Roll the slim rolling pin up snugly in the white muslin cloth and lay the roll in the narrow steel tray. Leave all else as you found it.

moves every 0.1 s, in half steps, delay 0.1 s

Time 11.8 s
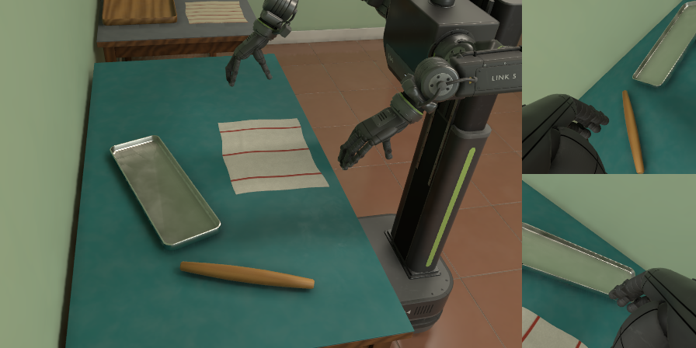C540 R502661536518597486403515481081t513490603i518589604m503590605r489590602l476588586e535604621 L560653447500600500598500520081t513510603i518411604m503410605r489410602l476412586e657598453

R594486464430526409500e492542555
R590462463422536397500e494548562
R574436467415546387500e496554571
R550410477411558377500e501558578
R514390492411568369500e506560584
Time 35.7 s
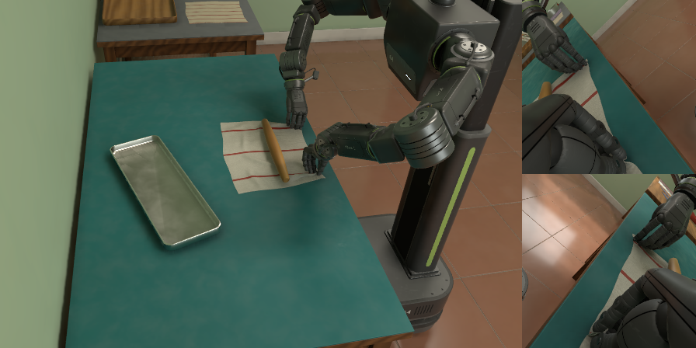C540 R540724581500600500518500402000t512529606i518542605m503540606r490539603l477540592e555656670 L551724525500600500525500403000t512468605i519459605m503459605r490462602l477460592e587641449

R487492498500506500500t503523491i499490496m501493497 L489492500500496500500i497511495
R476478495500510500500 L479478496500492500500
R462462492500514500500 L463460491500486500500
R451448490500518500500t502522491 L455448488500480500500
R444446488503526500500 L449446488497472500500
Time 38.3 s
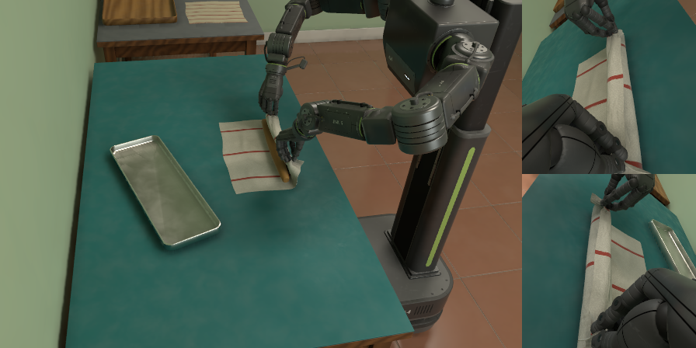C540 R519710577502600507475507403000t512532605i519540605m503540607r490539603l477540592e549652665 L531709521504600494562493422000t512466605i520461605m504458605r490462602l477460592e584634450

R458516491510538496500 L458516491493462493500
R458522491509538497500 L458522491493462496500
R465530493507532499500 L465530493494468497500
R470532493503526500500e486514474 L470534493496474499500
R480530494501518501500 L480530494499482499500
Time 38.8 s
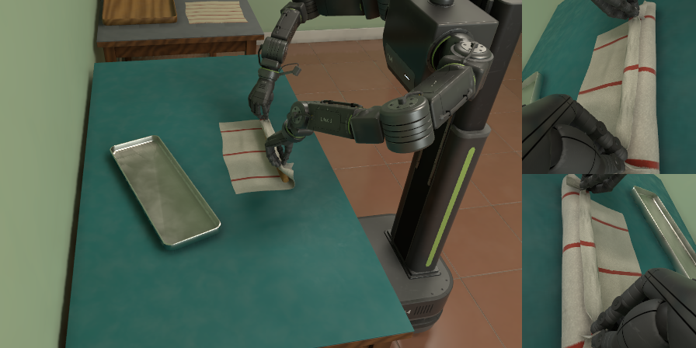C540 R512713575507599512454514412000t512532605i519540605m503540607r490539603l477540592e545654660 L523713520511599492578487439000t512466605i520461605m504458606r490462602l477460592e579636454

R486524497500512500500 L487524496500488500500
hold
hold
L500502500
hold
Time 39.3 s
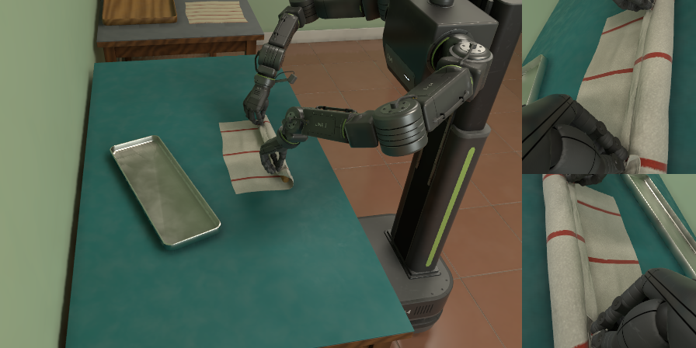C540 R509718575508599512446514417000t512532605i519540605m503540607r490539603l477540592e544655658 L521718519512599492583486446000t512466605i520461605m504458606r490462602l477460592e577639456

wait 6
R500498500t502521492m501493496 Lt503480492
Rt502514494i498497498m500499497r499504500l499504500 L500498500t502488495i498505498m499501499r499495500l499496501
R496498499t501500499i499508501m499510499r500510500l497514501 L497498500t501502499i499493501m499492500r499490500l498489501
R493498499t500490500i499516502m499516499r499517500l499517501 L493498499t501512500i499483501m499487500r499484500l500485500
R492498497t501488500i500518500m500516500r500512500l501515500 L493498499t501514500i498481500m500486499r500488500l500486500
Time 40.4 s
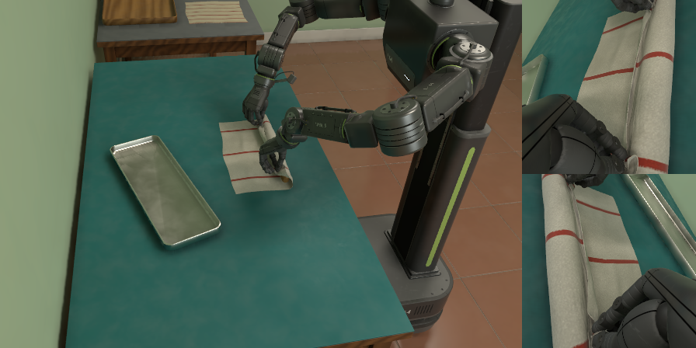C540 R508718575508599512446514417000t512532604i518542606m503545605r489545602l475548593e544655657 L520718519512599492583486446000t511466604i519458605m503453606r489455602l476453593e577640456

R490498498t500489500i499515499m500509500r501509499 L490496498t501512500r501491500l501492499
R490496498t500495500r501505500l501504499 L490496498t500505500i499495500m500496500r501495500l501494499
R490494498i500502499 L490494498
R493484499 L493484499r500498500l500498500e494488506
R496474499499500501500 L496474499e497482500
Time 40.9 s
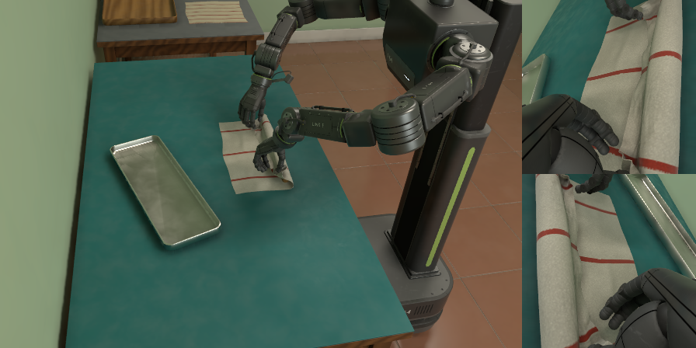C540 R506718574508599512446514417025t513520605i517559605m503558605r490558602l477560592e543655656 L518717518512599492583486446025t513479605i518442605m503442605r490443602l477441591e576639457

R504462501496502504500 L504462499503498506500e510480490
R514460506491506508500 L514458500504494510500e521484479
R525460512486510511500e524492538 L528460500508490517500
R537468515480512514500e533496546 L540468500512488521500
R538478513480512514500 L541478502512488521500
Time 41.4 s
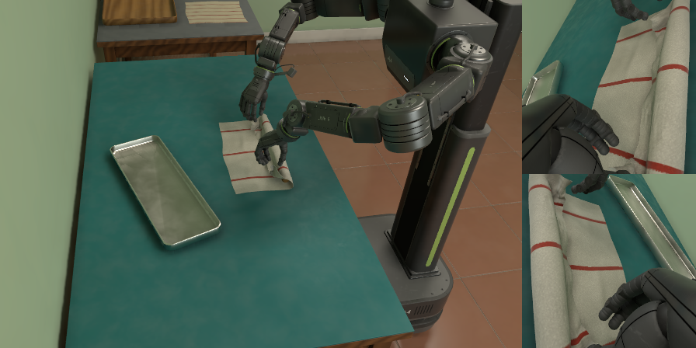C540 R507712575505600508444509418025t513520605i518557605m503558605r490558602l477560592e545654659 L519711518508600494585490448025t513479605i518442605m503442605r490442602l477440592e579636454

R534488512483510511500 L535486502511490517500
R523492506 L524494502508494511500
R511496503493504504500
hold
hold
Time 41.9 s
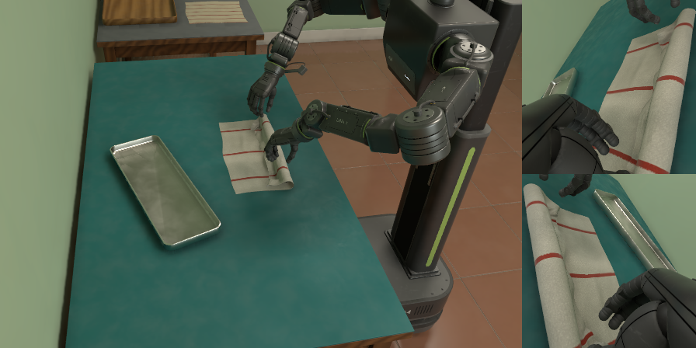C540 R512709576498600498439497421025t513520605i518557605m503558605r490558602l477560592e550654666 L524708519497600502588503453025t513479605i518442605m503442605r490442602l477440592e586639449

R503498500500500500500
hold
Lt507507500i500493500m500493500r500492500l500493500
R501500501 Lt519521499i500481500m500485501r500483500l502493500
Lt518529498i500480500m500479502r500480501l502484497
Lt517524496i501480498m500479501r499480499l499483496
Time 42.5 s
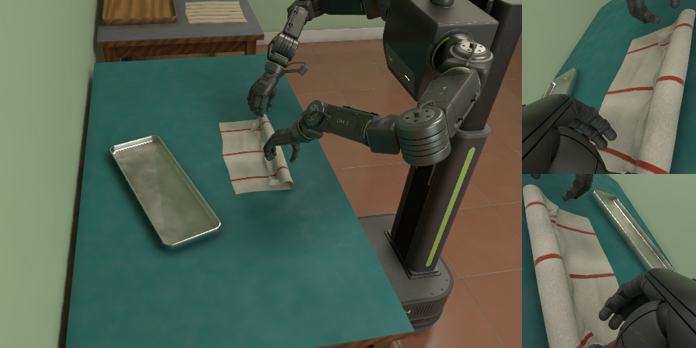C540 R512709576498600497439497421025t513520605i518557605m503558605r490558602l477560592e550654666 L524709519497600502588504453049t525492605i518429606m503431606r490430603l478434592e587639449

Lt518514493i502480495m501479498r498480496l496484495
Lt520505493i503480494m501479496r498480494l494485493
Lt520501492i502481492m500479494r498480492l494485492
Lt519498492i502484491m500480492r498481490l495486490
Lt519496490i501489492m500481489r498483489l496489490
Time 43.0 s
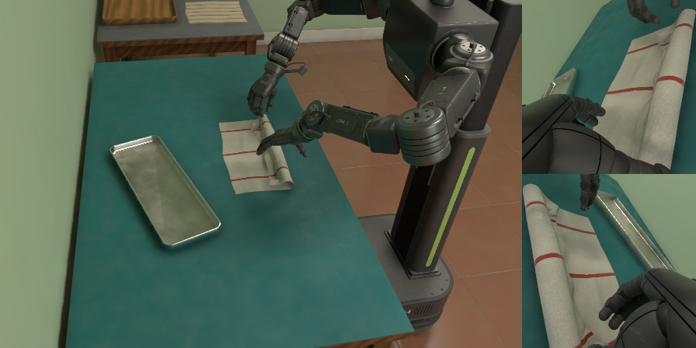C540 R512709576498600497439497421025t513520605i518557605m503558605r490558602l477560592e550654667 L524709519497600502588504453081t554511595i520398598m504397602r487398596l472406582e587639449

Lt518496488i501490491m500484490r499488491l498495494
Lt518495487i501490491m500489493r499492493l498495495
Lt515495487i501490490m500493495r500494495l498495494
Lt513495487m500494495
Lt513493484m500494495
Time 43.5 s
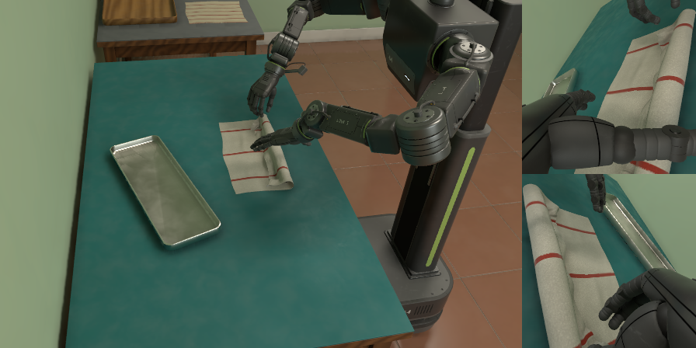C540 R512709576498600497439497421025t513520605i518557605m503558605r490558602l477560592e550654667 L524709519497600502588504453081t580505578i522383585m504377591r485381584l469398574e587639449

Lt512492483r500499499l499498497
Rt507492500i500507500m500508500r500507500l500507500 Lt510492483
Rt519478499i500519501m501515501r500517500l502508500 Lt508492485
Rt518472498m501521502r500520501l501518497 Lt506493485
Rt518477496i500520498m501521501r499520499l499517496 Lt505493485
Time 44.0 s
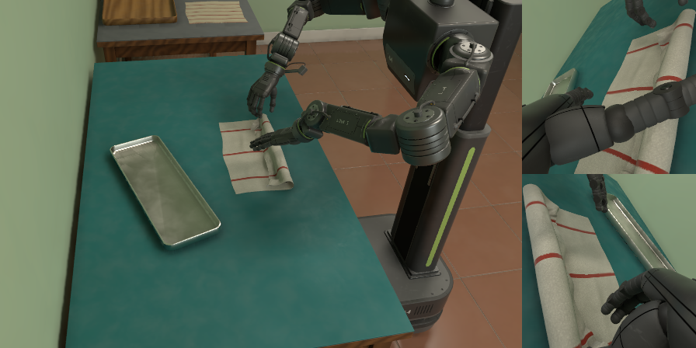C540 R512709576498600497439497421050t525507605i518570606m503568606r490569603l478567592e550654667 L524709519497600502588504453081t599492551i522380582m504371585r486378582l468397572e587639449

Rt518487493i502520495m500521498r498520496l496516494 Lt504494486
Rt520495492i502520494m500521496r498520494l495514493
Rt520499492i502519492m500521494r498520493l495513492
Rt518501492i502518491m500520492r498519490l495512491
Rt518503490i502515490m500519489r498517489l496510491
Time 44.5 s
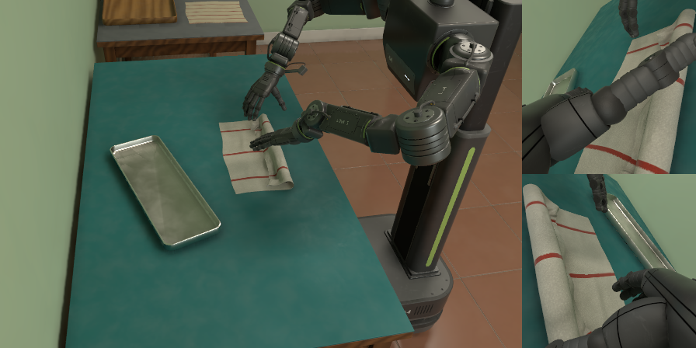C540 R512709576498600497439497421081t552489596i520598600m504600604r487599598l473591583e550654667 L524709519497600502588504453081t604485535i522380582m504371585r486378582l468397572e587639449

Rt518504489i502512490m500516490r499513490l497509491
Rt517505488i501510490m500511492r499509493
Rt515505488i501509491m500507495r500506495
Rt514507485m500506495r500504496
Rt514507484
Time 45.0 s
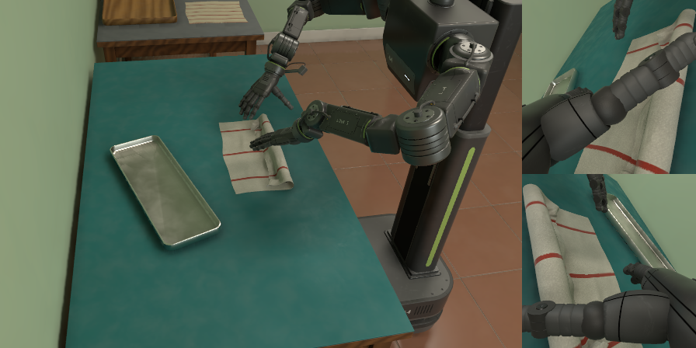C540 R512709576498600497439497421081t581495577i522620583m504624590r486620583l468603572e550654667 L524709519497600502588504453081t604485535i522380582m504371585r486378582l468396572e587639449

Rt512507485m500504497
R503500500t509507486
R511502497496504504500t509508483 L508502506503494506500
R521508496489510508500t507508482 L517508512506490511500
R535514493480518517500t506509481 L531516520511482523500
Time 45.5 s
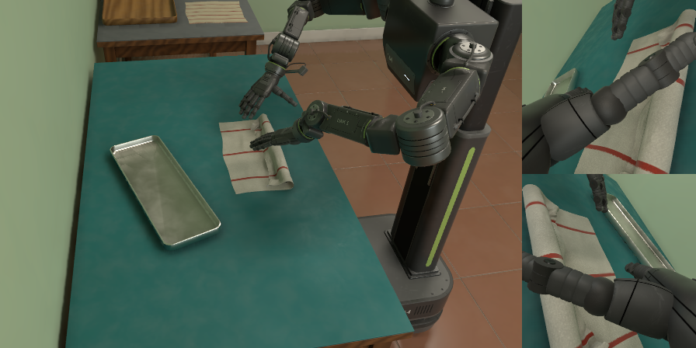C540 R512709576497600497438495422081t599508551i523621581m504629586r486621581l468604571e551654667 L524709519496600502589505454081t604485534i522380582m504371585r486378582l468396571e587639449

R548520492474524522500t504506487 L541522527514478531500
R555524488469526525500 L546524533517472537500
R560526487467528526500 L548526534519470540500
R560526487466528528500 L548526537522470540500
R560528487466530528500 L548528537522470540500
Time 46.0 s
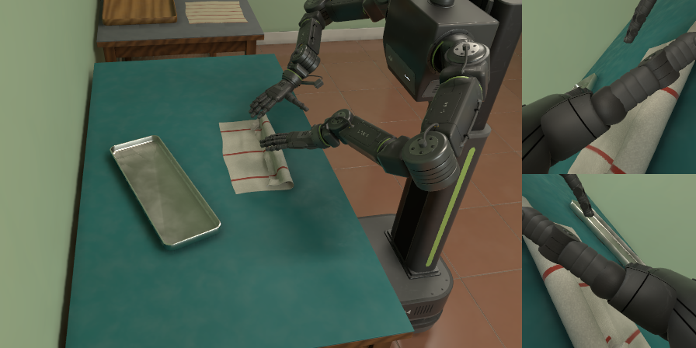C540 R521713574481596481429473435081t604515535i523621581m504629586r486621581l468604571e559663670 L531713524475596509592527470081t604485534i522380581m504371585r486378582l468396571e594653447

R557530487466528528500 L548530537521472538500
R552538488469526525500 L545538534518474536500
R541554491476520521500 L534554526514480528500e525578534
R528572495 L522572517e518564533
R514578497493506507500 L511578509504494510500e510546527
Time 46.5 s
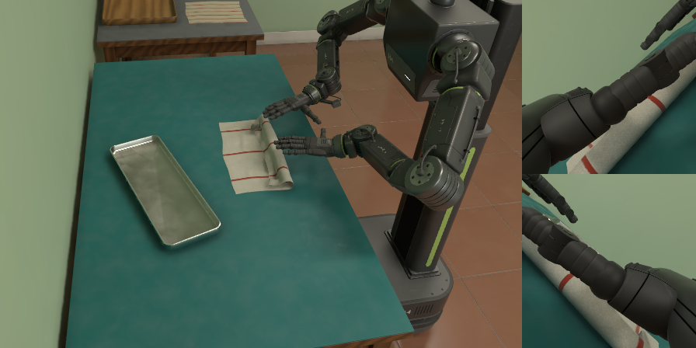C540 R530721571462586467425450456081t604515535i523621581m504629586r486621581l468604572e572679670 L538720531452586514586550490081t604485534i522380581m504371585r486378582l468396571e601672452

R501574496 L500572503e503534523
R477554494 L479552496e491518517
R456532490e480512477 L456534490e481506513
R432516485e465504473 L432516485e470496510
R418506482e457500470 L417506481e465490509
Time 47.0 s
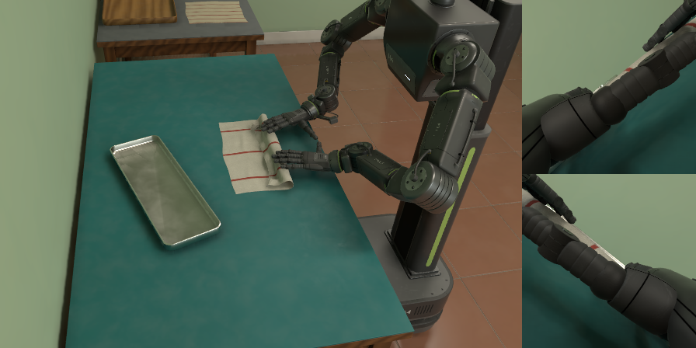C540 R527732570459585466426448458081t604515535i523621581m504629586r486621581l468604571e576685666 L535732530449585514585552492081t604485534i522380581m504371585r486378582l468396571e601678456

R408502481e455500466 L410502479e460488511
R405502481e454498464 L406502478l500501501e459488512
R404500479e454498461 L404500479e457488516
R404500479e452496460 L404498479l499500500e459488518
R405496481i500499501e454494458 L405496481l497497496e457490519
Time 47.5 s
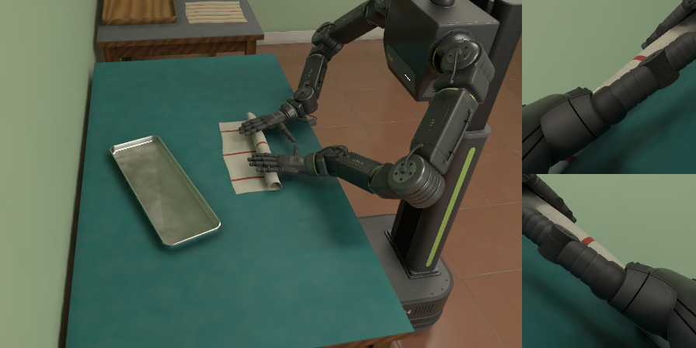C540 R509733566459585467426448458081t603515535i523622580m504629586r486621581l468604571e567685660 L517732527449585514585552492081t604485534i522380581m504371585r486378582l468396572e594676458

R408492481e455492460 L410492479l499498498e459488521
R427486485e462490467 L428486484l501500500e464488515
R451478490e471488478 L449478488l502502502
R489470497e486486500 L489470497
R525464506e500486520 L525466506l500501501
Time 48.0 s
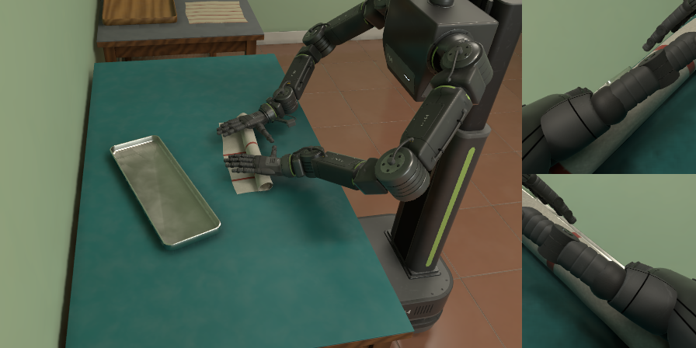C540 R494731563460585466426448458081t604515535i523621581m504629586r486621581l468604571e559684653 L502731523449585514585552492081t604485534i522380581m504371585r486378582l468396571e587674461

R565472515e521490536 L566470513
R595482519e535496544 L593480521
R599490521e541502541 L599490521
R586494519e536502534 L586496519
R556496512e524502521 L556498512
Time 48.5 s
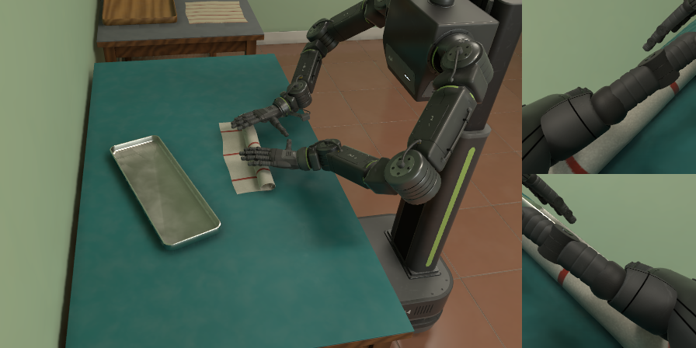C540 R507727565459585466426448458081t604515535i523621581m504629586r486621581l468604571e563682659 L515726526449585514585552492081t604485534i522380581m504371585r486378582l468397571e591672458

Re513500510
hold
R504500501
hold
hold
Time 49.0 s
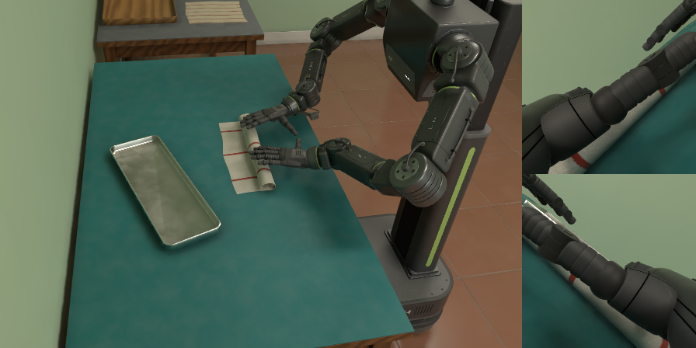C540 R512727567460585466426448458081t604515535i523621581m504629586r486621581l468604571e566682662 L520726527449585514585552492081t604485534i522380581m504371585r486378582l468397571e594673456

hold
R511508503 L511508503
R521518504 L521516504
R524528505 L524528505
R516532502 L516532504
R489528497 L490528498
